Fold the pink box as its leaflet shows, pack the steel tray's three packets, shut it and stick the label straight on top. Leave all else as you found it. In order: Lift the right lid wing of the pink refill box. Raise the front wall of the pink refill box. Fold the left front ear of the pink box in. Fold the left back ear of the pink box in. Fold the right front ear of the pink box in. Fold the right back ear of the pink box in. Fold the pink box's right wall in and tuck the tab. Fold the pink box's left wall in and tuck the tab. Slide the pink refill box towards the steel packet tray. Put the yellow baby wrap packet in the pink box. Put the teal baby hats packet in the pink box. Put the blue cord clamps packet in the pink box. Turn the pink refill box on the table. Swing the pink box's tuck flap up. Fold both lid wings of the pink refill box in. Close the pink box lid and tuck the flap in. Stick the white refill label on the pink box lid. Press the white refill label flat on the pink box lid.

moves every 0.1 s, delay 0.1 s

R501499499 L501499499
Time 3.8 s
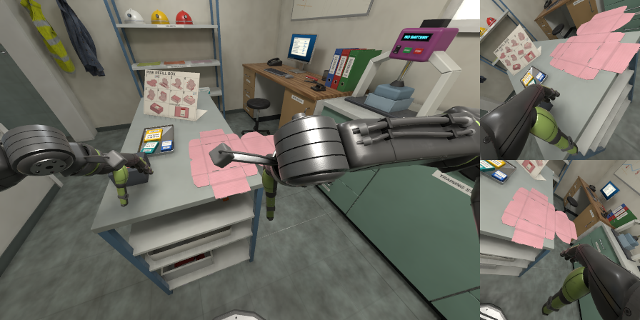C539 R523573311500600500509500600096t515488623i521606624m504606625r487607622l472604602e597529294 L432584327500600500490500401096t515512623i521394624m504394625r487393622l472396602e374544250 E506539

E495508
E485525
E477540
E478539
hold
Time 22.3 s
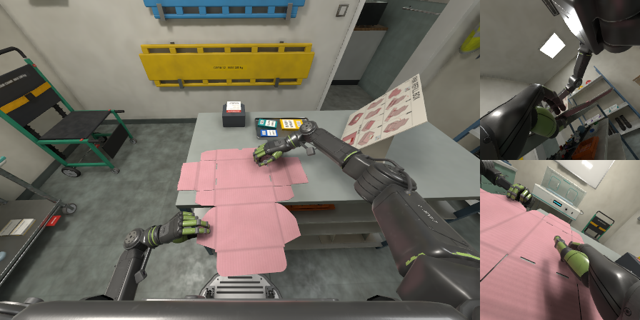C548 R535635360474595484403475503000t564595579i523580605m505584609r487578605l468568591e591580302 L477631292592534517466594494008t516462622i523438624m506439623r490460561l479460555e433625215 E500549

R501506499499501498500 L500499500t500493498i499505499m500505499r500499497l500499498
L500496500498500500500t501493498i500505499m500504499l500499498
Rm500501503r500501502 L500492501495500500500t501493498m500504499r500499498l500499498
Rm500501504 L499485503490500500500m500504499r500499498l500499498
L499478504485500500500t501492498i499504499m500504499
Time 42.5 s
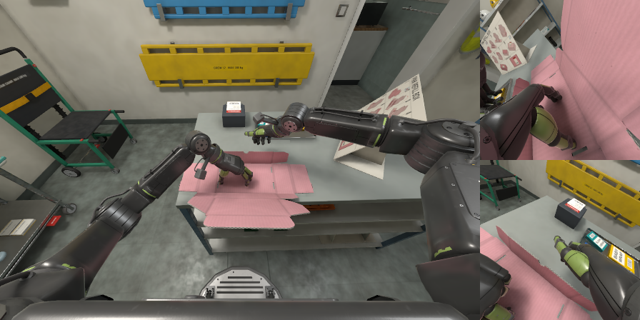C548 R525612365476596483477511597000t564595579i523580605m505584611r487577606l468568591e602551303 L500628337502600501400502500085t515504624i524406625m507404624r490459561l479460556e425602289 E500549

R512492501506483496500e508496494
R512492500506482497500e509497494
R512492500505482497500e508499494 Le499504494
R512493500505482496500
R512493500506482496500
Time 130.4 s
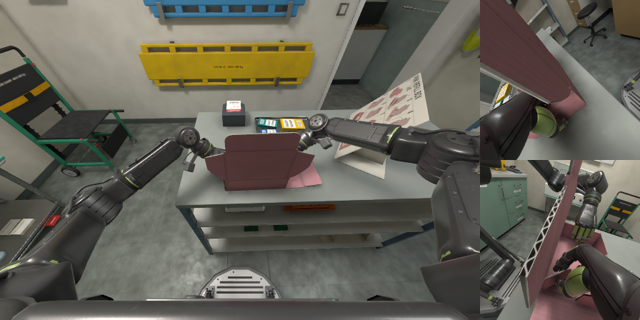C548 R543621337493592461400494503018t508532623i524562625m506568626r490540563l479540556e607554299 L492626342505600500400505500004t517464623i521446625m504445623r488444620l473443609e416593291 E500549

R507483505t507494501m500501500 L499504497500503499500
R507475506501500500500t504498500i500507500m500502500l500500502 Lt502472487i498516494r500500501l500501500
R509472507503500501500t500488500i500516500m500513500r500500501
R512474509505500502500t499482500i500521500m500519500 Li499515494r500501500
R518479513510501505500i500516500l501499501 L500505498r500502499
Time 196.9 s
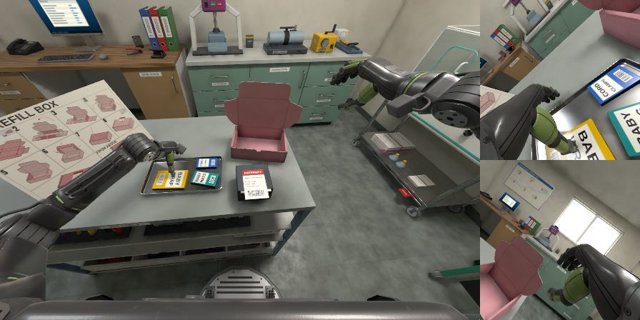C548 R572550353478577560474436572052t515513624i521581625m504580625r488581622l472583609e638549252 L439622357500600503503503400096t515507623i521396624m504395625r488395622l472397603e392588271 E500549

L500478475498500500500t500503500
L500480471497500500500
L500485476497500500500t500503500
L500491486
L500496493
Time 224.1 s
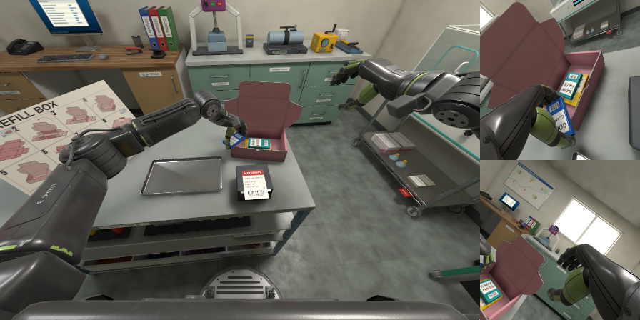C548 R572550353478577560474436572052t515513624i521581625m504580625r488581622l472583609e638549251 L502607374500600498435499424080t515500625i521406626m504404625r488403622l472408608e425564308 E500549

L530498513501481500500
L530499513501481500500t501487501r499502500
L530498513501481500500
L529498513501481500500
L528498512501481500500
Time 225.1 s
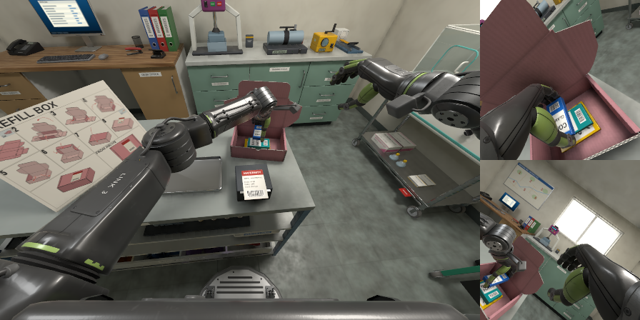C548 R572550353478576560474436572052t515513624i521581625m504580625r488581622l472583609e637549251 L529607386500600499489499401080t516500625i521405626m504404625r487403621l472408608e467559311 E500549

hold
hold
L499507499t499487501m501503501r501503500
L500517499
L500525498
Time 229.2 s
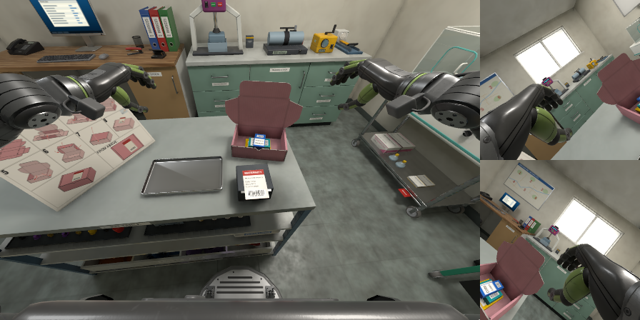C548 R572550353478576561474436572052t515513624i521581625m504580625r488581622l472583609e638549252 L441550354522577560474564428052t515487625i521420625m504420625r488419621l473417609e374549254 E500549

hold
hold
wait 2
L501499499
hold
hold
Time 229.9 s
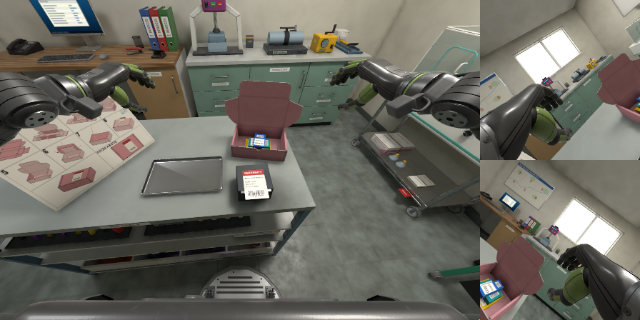C548 R572550353478577560474436572052t515513624i521581625m504580625r488581622l472583609e638549252 L441550354522577560474563427052t515487625i521420625m504420625r488419621l473417609e374549253 E500549

hold
L500499498 B500499501
B498495505
B497488510
B495482516
B494476521
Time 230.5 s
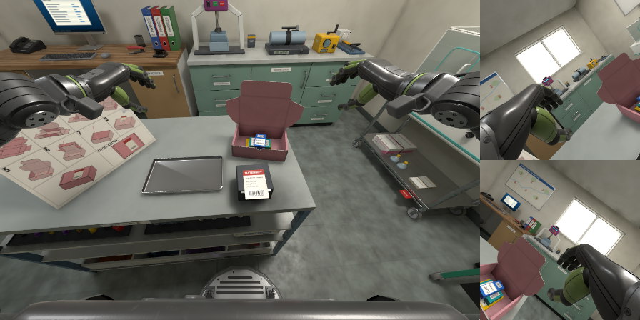C548 R572550353478577560474436572052t515513624i521581625m504580625r488581622l472583609e640549251 L441550354522577559474563427052t515487625i521420625m504420625r488419621l473417609e375549253 E500549

B492470526
B491464531
B490459536
B489454541
B488450544
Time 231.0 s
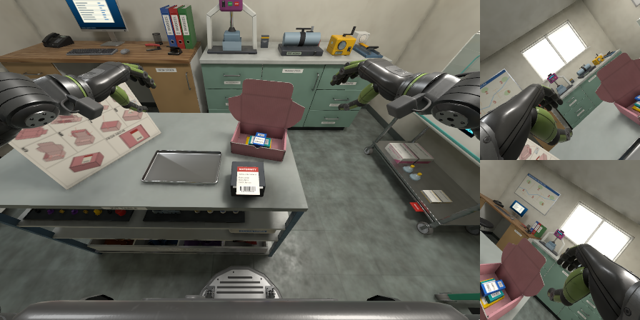C548 R572550353478577561474436572052t515513624i521581625m504580625r488581622l472583609e639549252 L441550354522577560474564427052t515487625i521420625m504420625r488419621l473417609e375549254 E500549

B487446548
B487442551
B486439554
B486437555
B485435557
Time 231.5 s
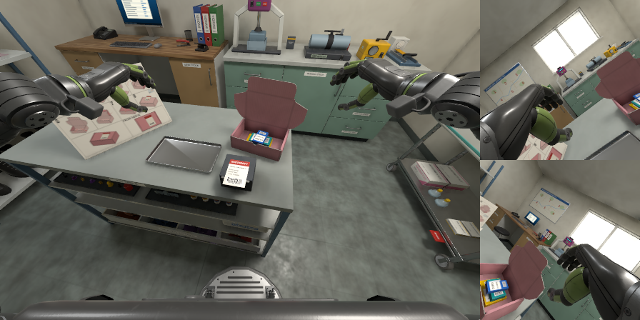C548 R572550353478577561474436572052t515513624i521581625m504580625r488581622l472583609e639549252 L441550354522577560474564427052t515487625i521420625m504420625r488419621l473417609e374549254 E500549

B485433559
B485432560
B485431560
B485432560
B485433559
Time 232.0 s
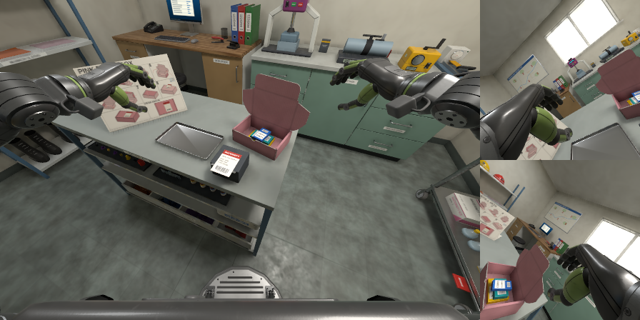C548 R572550353478576561474436572052t515513624i521581625m504580625r488581622l472583609e639549252 L441550354522577560474564427052t515487625i521420625m504420625r488419621l473417609e374549254 E500549

B485434558
B486436556
B487439554
B487443551
B487446548
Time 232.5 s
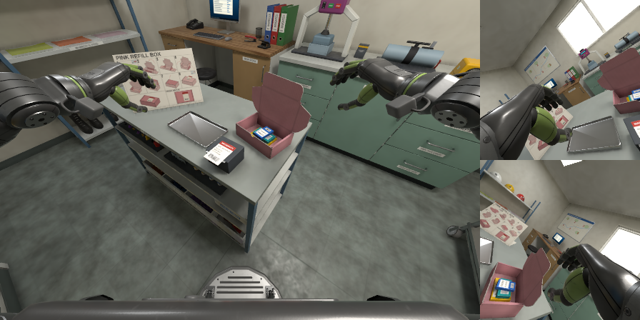C548 R572550353478576561474435572052t515513624i521581625m504580625r488581622l472583609e638549252 L441550354522577560474564427052t515487625i521420625m504420625r488419621l473417609e374549254 E500549

B488450544
B489454540
B490459536
B491464532
B492470527
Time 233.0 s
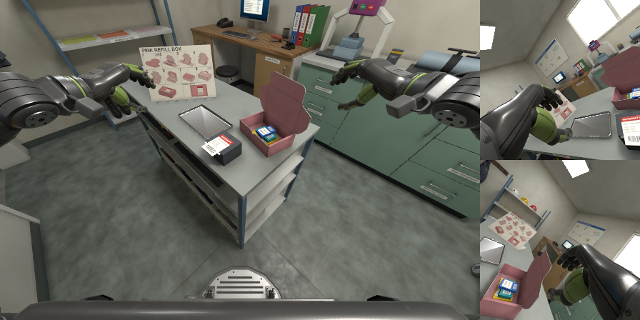C548 R572550353478576561474436572052t515513624i521581625m504580625r488581622l472583609e638549252 L441550354522577560474564427052t515487625i521420625m504420625r488419621l473417609e373549254 E500549

B494476522
B495482516
B497487511
B498493506
B500496503
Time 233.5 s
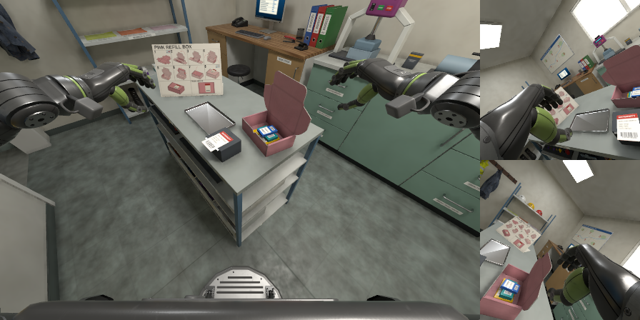C548 R572550353478576561474436572052t515513624i521581625m504580625r488581622l472583609e638549252 L441550354522577560474563427052t515487625i521420625m504420625r488419621l473417609e373549253 E500549

B503492504
B507482509
B510472515
B513463519
B515456522
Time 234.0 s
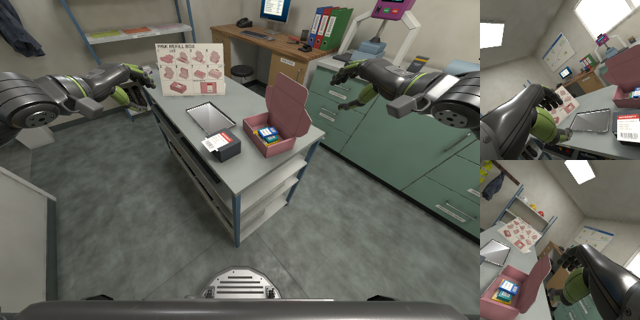C548 R573549353478576561474436572052t515513624i521581625m504580625r488581622l472583609e641549252 L441550354522577560474564427052t515487625i521420625m504420625r488419621l473417609e376549254 E500549

B518450525
B520445528
B522441531
B522439532
B523438532
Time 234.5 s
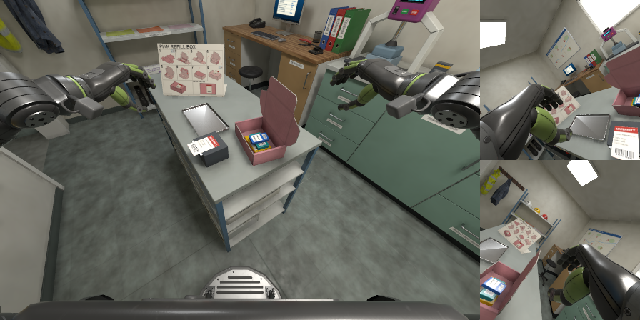C548 R572550353478577561474436572052t515513624i521581625m504580625r488581622l472583609e639549252 L441550354522577560474564427052t515487625i521420625m504420625r488419621l473417609e374549254 E500549

B523439531
B522440531
B521444529
B519448527
B517454524
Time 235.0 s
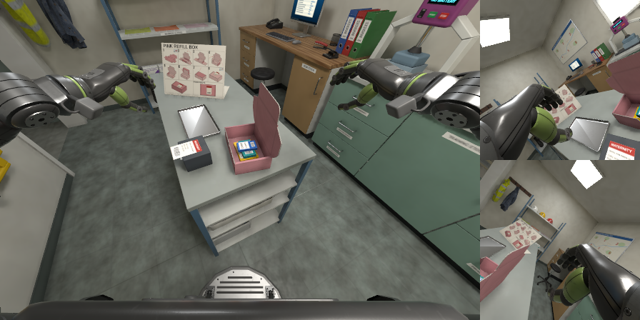C548 R572550353478576560474436572052t515513624i521581625m504580625r488581622l472583609e640549254 L441550354522577560473563427052t515487625i521420625m504420625r488419621l473417609e376549253 E500549

B514461521
B511469516
B508477511
B504487507
hold
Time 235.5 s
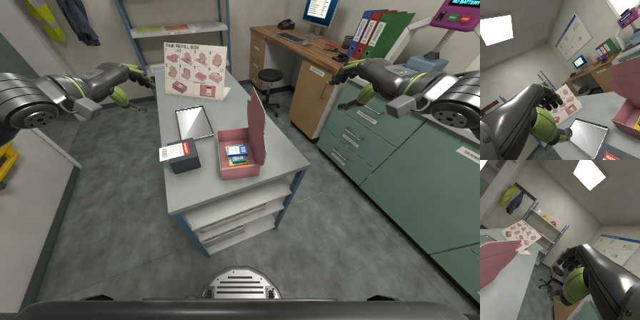C548 R571550353478576560474436572052t515513624i521581625m504580625r488581622l472583609e637549252 L440550353522577560474563427052t515487625i521420625m504420625r488419621l473417609e373549252 E500549

hold
hold
hold
hold
hold
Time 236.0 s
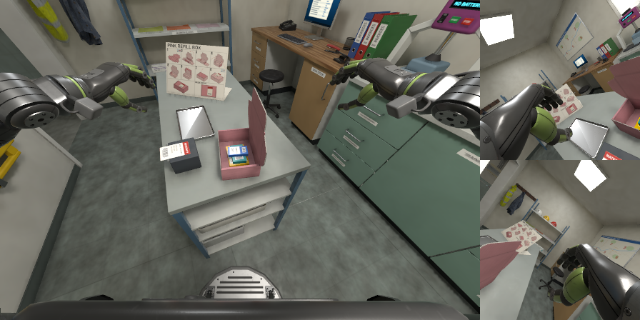C548 R572549353478576561474436572052t515513624i521581625m504580625r488581622l472583609e639549252 L441550354522577560474564427052t515487625i521420625m504420625r488419621l473417609e375549254 E500549

hold
hold
hold
L505505499499504501500t500495500i500505500m500505500r500505500l500505500
L511513500498508503500
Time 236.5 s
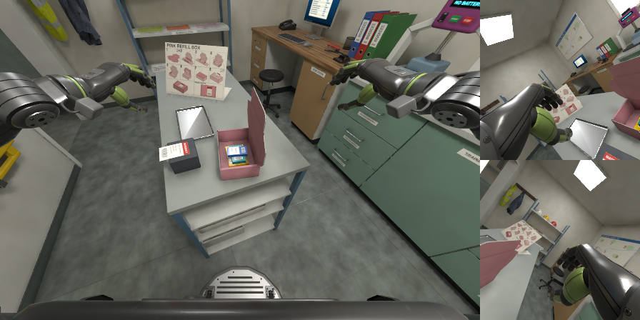C548 R572550353478577560474436572052t515513624i521581625m504580625r488581622l472583609e638549252 L441550354522577560474563427052t515487625i521420625m504420625r488419621l473417609e374549253 E500549

L518521501496512505500t500495500i500505500m500505500r500505500l500505500
L522526502495515506500t500496500m500501500
L524528502495516506500t500500499i500501500
L524529501495517506500t500499500m500501500
L524529501495517506500m500501500
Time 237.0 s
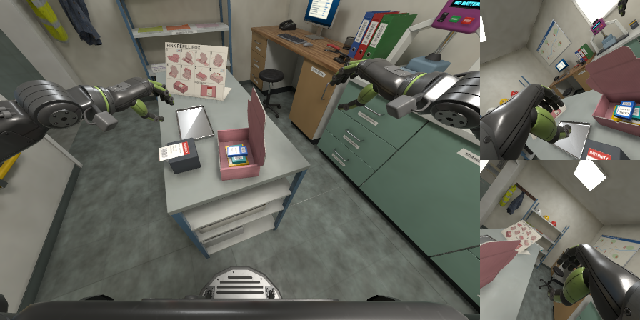C548 R572550353478577560474436572052t515513624i521581625m504580625r488581622l472583609e638549252 L451562355527583548452555432040t515481625i521425625m504425625r488425621l473423609e376551260 E500549

L525529501495517506500
L525529502495517507500
L525530502495518507500
L525529502495517506500
L525529501495517506500
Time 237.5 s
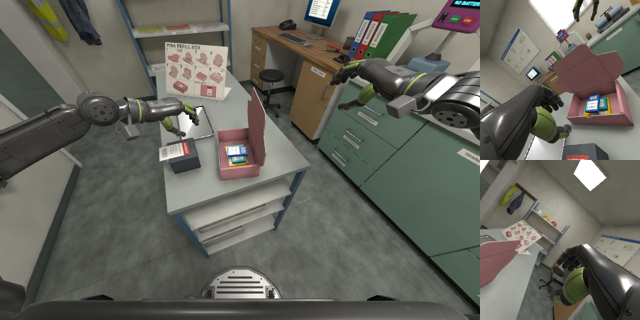C548 R572550353478577560474436572052t515513624i521581625m504580625r488581622l472583609e638549252 L465579355530591530426542447040t515480625i521425625m504426625r488425621l473423609e382555274 E500549

L525529501495517507500
L525529502495517507500e525510529
L525529502495517506500e528509529
L525528502495517506500e530509528
L522525501496514506500
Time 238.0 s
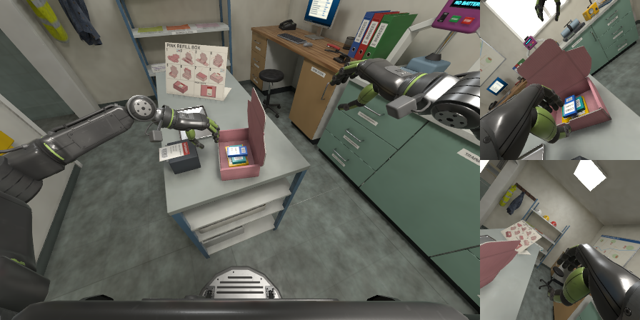C548 R572550353478576561474436572052t515513624i521581625m504580625r488581622l472583609e638549251 L478595356525596511409528470040t515480625i521425625m504426625r488425621l473423609e395561289 E500549

L517519501497511505500
L509510499499507502500
hold
hold
L498498499500499500500
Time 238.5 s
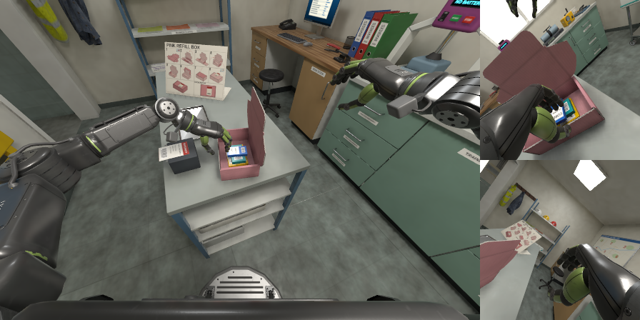C548 R572550353478576560474436572052t515513624i521581625m504580625r488581622l472583609e638549251 L486604356521598503403521486040t515480625i521425625m504426625r488425621l473423609e404564297 E500549

hold
hold
hold
hold
L499499500
L498499500
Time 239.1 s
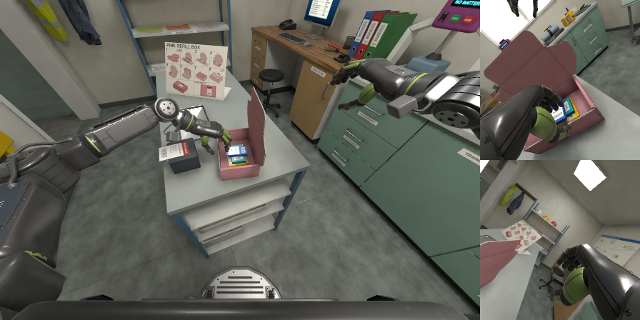C548 R572550353478576560474436572052t515513624i521581625m504580625r488581622l472583609e638549251 L486604357520598503403521485040t515480625i521425625m504426625r488425621l473423609e404564297 E500549

hold
hold
hold
L498508499t500495500i500505500m500505500r500504500l500505500
L498518498m500510500r500510500l500510500
L498525498t500495500i500505500m500505500l500505500
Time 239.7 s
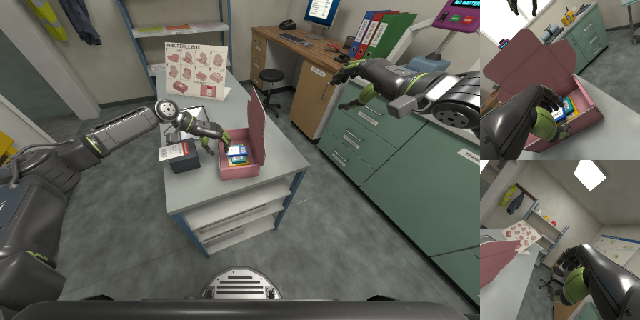C548 R572550353478576561474436572052t515513624i521581625m504580625r488581622l472583609e638549251 L485606357520598503403521485034t515478625i521428626m504429625r488427621l473426609e404565297 E500549

L498526499t500495500i500506500m500505500r500504500l500505500
L498521499t499495500i500505500m500505500r500504500l500505500
L499513499t499495500i500506500r500504500
Lt500495500i500506500m500505500r500504500l500505500
Lt500494500i500506500m500505500r500504500l500505500
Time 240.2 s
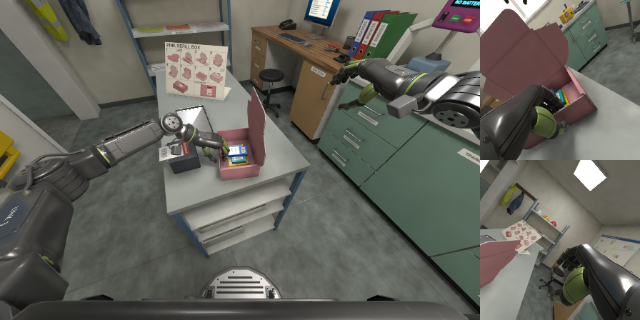C548 R572550353478577560474436572052t515513624i521581625m504580625r488581622l472583609e638549251 L485617357521598503403521485018t515470625i521436626m504438625r488437621l473435609e405571296 E500549

Lt500494500i500506500m500505500r500504500l500505500
Lt500494500i500506500m500505500r500504500l500505500
L500499498t500494500i500506500m500505500r500505500l500505500
L502500498500498500500t500494500i500506500m500505500r500505500l500505500
L504500497500495500500t500498499i500502499m500500499r500508500l500507500e498495500
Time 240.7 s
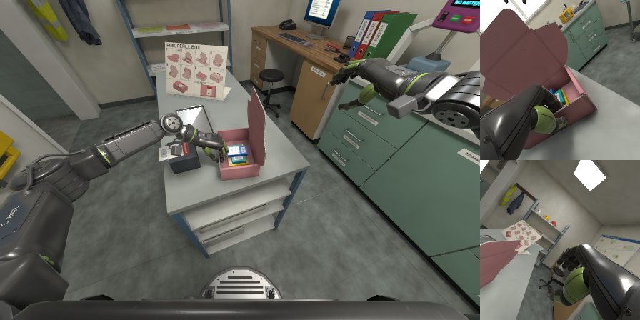C548 R572550353478576560474436572052t515513624i521581625m504580625r488581622l472583609e638549251 L485617357520598503403521485002t515462625i521446626m504446626r488443621l473443609e405571296 E500549

L506499495501493500500t501487495i500507497m500502498
L509499494501491500500t503474488i499511494m500505497r500503499l501502499
L511499494500490499500t505466483i499515492m500507496r501506497l501504499
L513499494500488499500t504468484i499514493m500506497
L514498493500486500500i500517492m501507497r501505498l501503499
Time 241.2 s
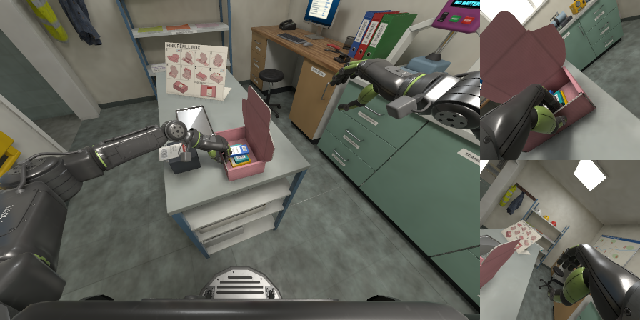C548 R572550353478577560474436572052t515513624i521581625m504580625r488581622l472583609e638549251 L490618355519598507408520468000t515460624i519447625m504448624r487449621l472448610e403568295 E500549

L516498493500485500500t504470485m501507497l501503499
L517498493500485499500l500502499
L518498493500485499500l500501500
L519498494500485499500e509499507
L519498495500485499500
